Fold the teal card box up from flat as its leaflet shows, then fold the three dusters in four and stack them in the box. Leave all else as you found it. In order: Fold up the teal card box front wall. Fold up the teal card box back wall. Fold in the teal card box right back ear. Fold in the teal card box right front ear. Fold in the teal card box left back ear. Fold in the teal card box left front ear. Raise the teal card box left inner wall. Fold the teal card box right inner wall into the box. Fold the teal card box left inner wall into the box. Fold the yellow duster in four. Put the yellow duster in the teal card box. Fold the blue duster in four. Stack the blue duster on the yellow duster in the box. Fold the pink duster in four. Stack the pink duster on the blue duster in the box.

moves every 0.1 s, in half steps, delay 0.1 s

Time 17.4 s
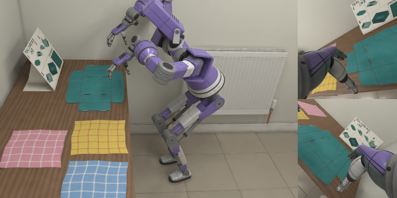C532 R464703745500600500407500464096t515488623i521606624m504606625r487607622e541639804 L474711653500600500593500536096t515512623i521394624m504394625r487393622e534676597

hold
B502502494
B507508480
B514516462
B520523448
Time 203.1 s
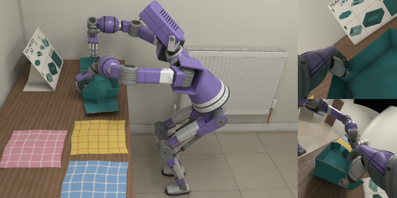C532 R429714724504595470513470406077t515501624i521593625m504593625r488594622e492682767 L418742657490600499599510510000t516461624i522448625m505449623r488451622e490682599

R486510559488502499500
R488520553490502497500
R490524543491502498500
R493520530496502499500
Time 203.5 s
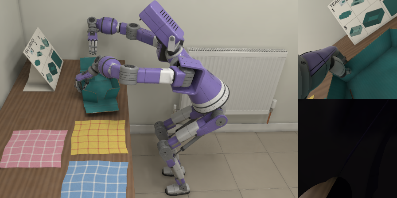C532 R427717737505592460511460409077t515501624i521593625m504593625r488594622e487687761 L418742657490600499599510510000t516461624i522448625m505449623r488451622e490682599

R495514516
R499506504500500500500
R500502500
hold
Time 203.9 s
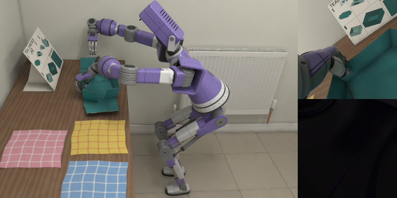C532 R426719739504591459511459409077t515501624i521593625m504593625r488594622e486689758 L418742657490600499599510510000t516461624i522448625m505449623r488451622e490682599

hold
R498508499
R500516500 Lt499474488r500504498
R499528502
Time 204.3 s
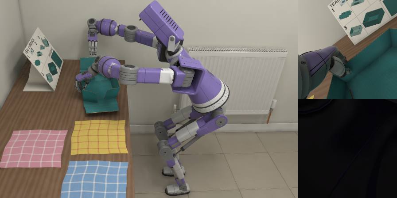C532 R426720739505591460511459409077t515501624i521593625m504593625r488594622e486689759 L418742657490600499599510510000t516461624i522448625m505449623r488451622e490682599

R500532500
R499536494501500498500
R502532491
R503518482
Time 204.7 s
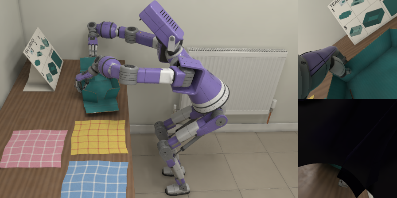C532 R426726738505591460510460409077t515501624i521593625m504593625r488594622e487692760 L418742657490600499599510510000t516461624i522448625m505449623r487451621e490682599

R506504475497498500500
R506492469e513504520
R504488468
R506488469
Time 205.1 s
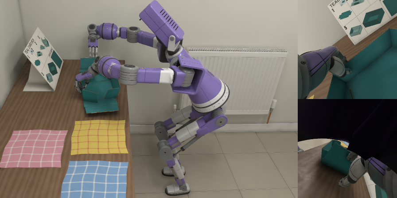C532 R428726732505591459511459410077t515501624i521593625m504593625r488594622e490693765 L418742657491600499599510510000t516461624i522448625m505449623r487451621e490682599

R507490468498498499500
R508492466
R506496465497498500500
R506500465497498500500
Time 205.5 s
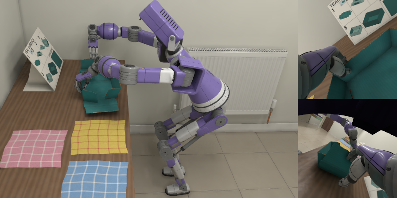C532 R430724725506591458512458410076t515501624i521592625m504593625r488594622e492692768 L418742657490600499599510510000t516461624i522448625m505449623r487451621e490682599

R506500465i500501500
R505500466498498499500
R506500465497498500500
R506504465496498499500i500502500
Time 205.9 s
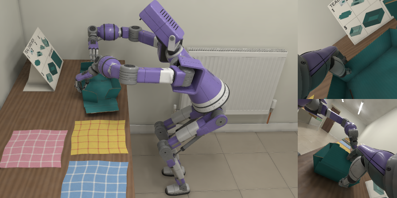C532 R431724717507590457514457411076t515501624i521592626m504593625r488594622e492692768 L418742657490600499599510510000t516461624i522448625m505449623r487451621e490682599

R507506468
R507510468496500499500
R507512468496498499500
R507516468
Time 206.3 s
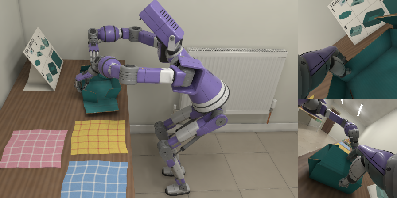C532 R433726711508589455514454412077t515501624i521593626m504593625r488594622e492694768 L418742657490600499599510510000t516461624i522448625m505449623r487451621e490682599

R506518469497498500500i501501499
R505522474
R504526475496500499500
R503524482i500500501
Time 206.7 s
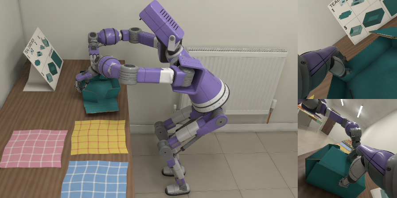C532 R434730705508588453514452413077t515501624i522594625m504592625r488594622e492696768 L418742657490600499599510510000t516461624i522448625m505449623r487451621e490682599

R502518487
R502512494m500502501
R500506497i500499500
hold
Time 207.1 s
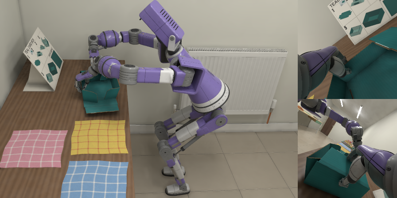C532 R434732703508587452514451414077t515501624i521594626m504592625r488594622e492697768 L418742657490600499599510510000t516461624i522448625m505449623r487451621e490682599

Rm500502500
Lt499480492i498517492m500505497
Rm500502500 Lt499493498i499506498m500502499r500501499
Lt500501500i501500500m500499500r500499500
Lt500501500i501499500m500499500r500499500
Lt500502500i500499500m500498500r500498500
Lt500502500i500498500m500498500r500498500
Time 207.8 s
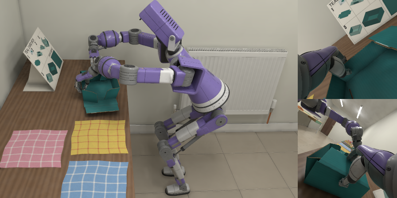C532 R434732703508587452514451414077t515501624i521593626m504594625r488594622e492697768 L418743657491600499599509510001t515463624i522446626m505447623r487450622e490682599

L502502501t500505499i500491500m500494500r500493500
Lt500510500i500486499m500488501r500487500
Rm500500501 Lt500515500i500482498m500486501r500484500
Lt500517500i500484499m499485501r501483500
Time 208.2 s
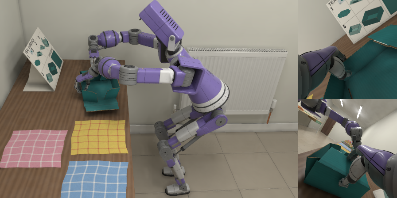C532 R434732703508587452514451414078t515501624i521593626m504594625r488594622e492697768 L418744657491600499599509510014t515468624i522438626m505441624r487443621e490683599

Rm499499501 Lt500511500i500490500m499487501
Rm499499500 Lr500490500
Rm499498500
hold
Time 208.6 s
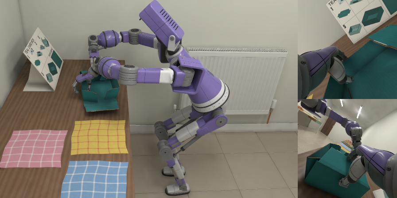C532 R434732703508587452514451414078t515501624i521593626m504594626r488594622e492697768 L418744657491600499599509510046t515483624i522422625m504424625r488425622e490683599

Lr500499500
Rm500498500
hold
Rm500498499
L500498500
Rm500497500 L500488497
L500476497501500498500
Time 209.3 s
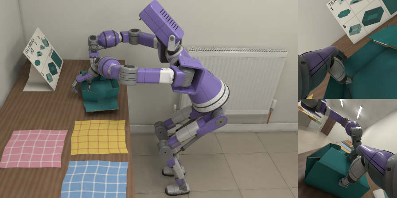C532 R434732703508587452514451414077t515501624i521593626m504593625r488594622e492697768 L418743657491600499599509510047t515484624i522422625m504423625r487422622e490682599

L500462497501500496500
L500450497500500493500
L507446500502500491500
L516452505502502491500
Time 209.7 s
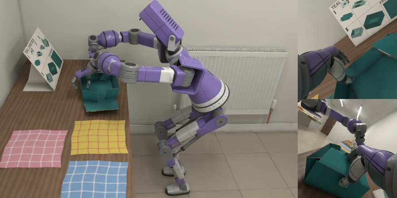C532 R434732703508587452514451414077t515501624i521593626m504593625r488594622e492697768 L419733657496600500599504510047t515484624i522422625m504423625r487422622e491678599

L530462510500502493500e506468502
L542476517500500493500e507470500
Rm501497500 L548488519e505484496
L553494520500500497500e506490492
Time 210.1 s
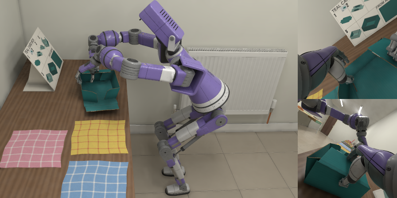C532 R434732703508587452514451414077t515501624i521593626m504593625r488594622e492697768 L426728660500600500600500509047t515484624i522422625m504423625r487422622e492673598

L553500520e505492494
L553502520e504490498
L552500521
L553500520
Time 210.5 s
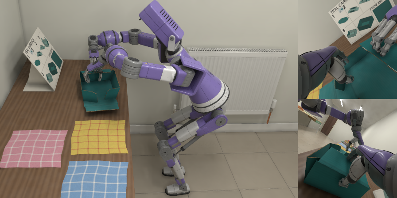C532 R434732703508587452514451414077t515501624i521593626m504592625r488594622e492697768 L437727664500600500600500509047t515484624i522422625m504423625r487422622e493671597

L553498520
Rm500499501 L556500519
L553502520e501490506
L554502521e501486508
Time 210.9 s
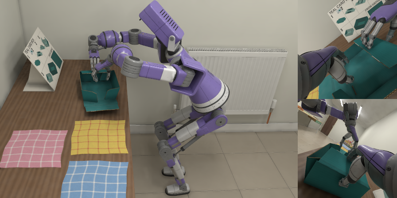C532 R434732703508587452514451414077t515501624i521593626m504592625r488594622e492697768 L449727668500600500600500509047t515484624i522422625m504423625r487422622e494670597

Rm499499500 L553500520e500486513
L554500521e499488514
L553504520e498490516
L550510520
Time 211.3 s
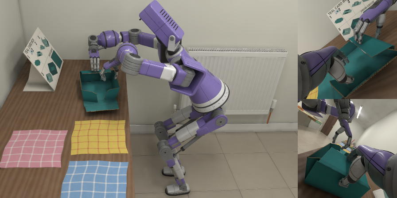C532 R434732703508587452514451414077t515501624i521593626m504592626r488594622e492697768 L461728673500600500600500509047t515484624i522422625m504423625r487422622e494666600

L547522518
L538534513
Rm500500499 L521546508
L508552503
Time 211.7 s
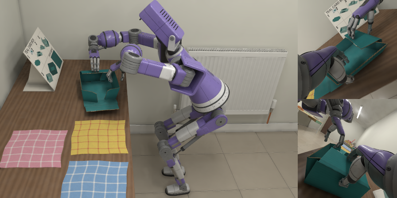C532 R434732703508587452514451414077t515501624i521593626m504592625r488594622e492697768 L469734675500600500600500509047t515484624i522422625m504423625r487422622e492669604

L500544500
Rm500500501 L500534500
L500518500
hold
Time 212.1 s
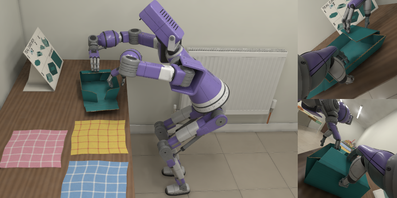C532 R434732703508587452514452414077t515501624i521593626m504593625r488594622e492697768 L469741676501600500600499509047t515484624i522422625m504423625r487422622e490674605

hold
Lt500497500i499502500m500502500r500503500e502494501
L497500500t500495500i499505500m500505500r500505500
L497500500r500505500
Lt500496500i500504500m500505500r500505500
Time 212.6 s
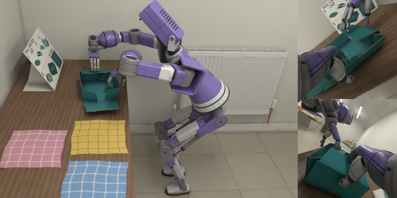C532 R434732703508587452514451414077t515501624i521593626m504593625r488594622e492697768 L469741676501600500600499509040t515481624i521425625m504426625r487425622e490673605

L498500499t500497500i500504500m500505500r500505500
Lt500497500i500504500m500505500r500505500
Lt499497500i500504500m500505500r500505500
Lt499496500i500503500m500505500r500505500
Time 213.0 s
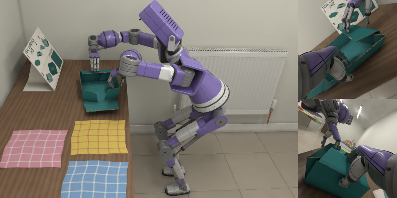C532 R434732703508587452514452414077t515501624i521593626m504593625r488594622e492697768 L469741675501600500600499509032t516477624i521430625m504431625r487431622e490673605

Lt500496500i500504500m500505500r500505500
Lt500496500m500505500r500505500
Lt500496500i500504500m500505500r500505500
Lt500496500i500504500m500505500r500505500
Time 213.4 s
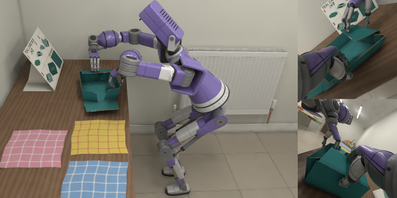C532 R434732703508587452514452414077t515501624i521593626m504593625r488594622e492697768 L469741675501600500600499509021t515472624i521435625m504438625r487438622e490673605

Lt500496500m500505500r500505500
Lt500496500i500504500m500505500r500505500
Lt500496500i500504500m500505500r500505500
Lt500496500i500504500m500505500r500505500
